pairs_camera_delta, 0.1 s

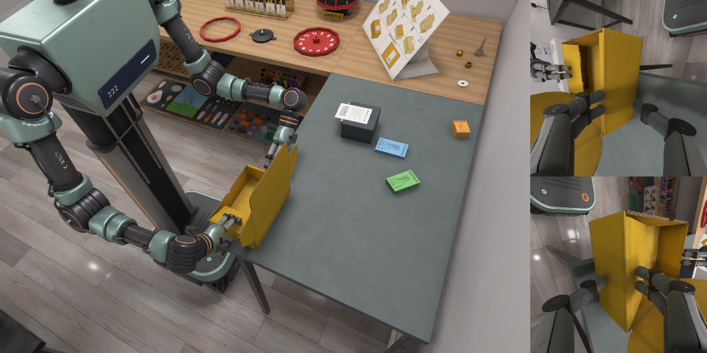R -97 165 996, 40 -7 91, 27 -94 -19, 40, tips 0 -27 145, 12 31 148, -12 31 148. L 31 -22 1104, -27 95 16, 40 -4 92, 38, tips 0 28 145, 12 -27 146, -12 -27 146. Base. Camera 1764, -11 -58 -81

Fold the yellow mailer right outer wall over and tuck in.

R: position x=+3 y=+2 z=+8 rotation rx=-8.3 ry=-3.4 rz=+3.6 thumb thumb_x=+0 thumb_y=-1 thumb_z=+0 index index_x=+0 index_y=-1 index_z=-1 middle middle_x=+0 middle_y=-2 middle_z=+0 | L: position x=+0 y=+5 z=+10 rotation rx=+1.5 ry=-0.1 rz=-0.2 grip=-15 thumb thumb_x=+0 thumb_y=+0 thumb_z=+0 index index_x=+0 index_y=+15 index_z=-3 middle middle_x=+0 middle_y=+10 middle_z=-2 | base forward=+0 left=+0 turn_left=+0.0
